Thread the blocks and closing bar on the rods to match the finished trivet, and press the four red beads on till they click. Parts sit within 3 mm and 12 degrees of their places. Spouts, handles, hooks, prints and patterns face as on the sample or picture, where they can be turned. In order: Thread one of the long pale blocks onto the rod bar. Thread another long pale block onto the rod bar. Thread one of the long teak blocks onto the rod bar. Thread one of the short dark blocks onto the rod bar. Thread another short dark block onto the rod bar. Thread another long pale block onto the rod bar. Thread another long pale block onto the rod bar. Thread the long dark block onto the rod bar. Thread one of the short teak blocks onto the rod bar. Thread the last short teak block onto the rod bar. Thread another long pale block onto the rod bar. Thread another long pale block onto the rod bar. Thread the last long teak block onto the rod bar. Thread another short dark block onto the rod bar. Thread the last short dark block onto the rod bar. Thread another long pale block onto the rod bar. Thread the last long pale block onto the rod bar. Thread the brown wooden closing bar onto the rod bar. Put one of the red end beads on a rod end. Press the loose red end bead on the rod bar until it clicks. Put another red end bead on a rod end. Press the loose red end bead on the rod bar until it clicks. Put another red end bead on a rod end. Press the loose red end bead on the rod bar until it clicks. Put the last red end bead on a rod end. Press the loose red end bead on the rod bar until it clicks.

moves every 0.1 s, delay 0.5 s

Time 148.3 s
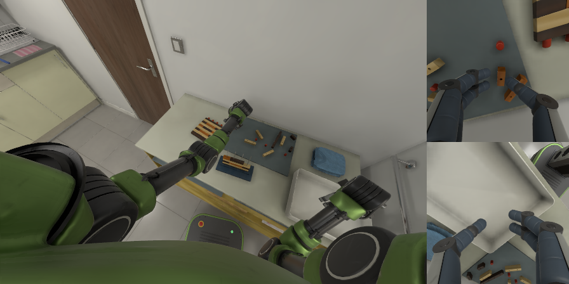C557 R626661284500600500407500463035t500473646i512525647m488525647e556656233 L538685409513599509443500582022t500520646i512481647m488481647e492619318

hold
L499506498
L499513498
L499517498
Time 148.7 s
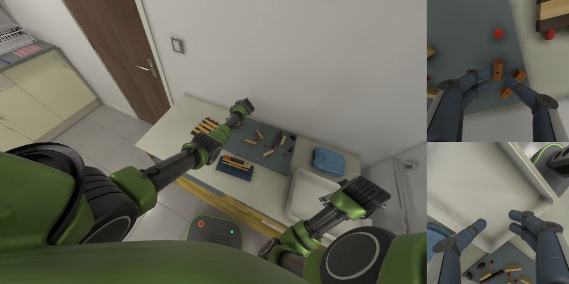C557 R626661284500600500407500463035t500473646i512525647m488525647e556656233 L539685410514599510441500581022t500520646i512481647m488481647e493617319

L499515498
L499510498
L499505499
hold
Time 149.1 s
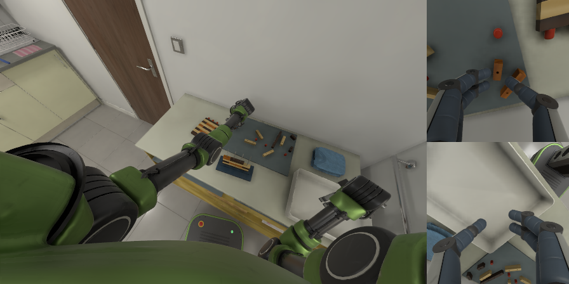C557 R626661285500600500407500463035t500473646i512525647m488525647e556656233 L539687410514598511441500581022t500520646i512481647m488481647e493617320

hold
hold
hold
Lt500495500i500505500m500506500
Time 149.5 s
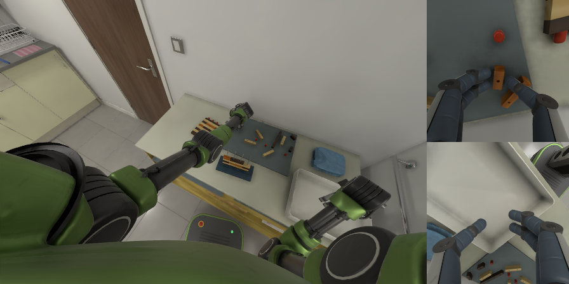C557 R626661285500600500407500463035t500473646i512525647m488525647e556656233 L539692410514599511441500581022t500520646i512481647m488481647e494614321

hold
Lt500495500i500505500m500506500
Lt500495500i500506500m500506500
Lt500499500i500503500m500502500
Lt500496498i500503498m500504498
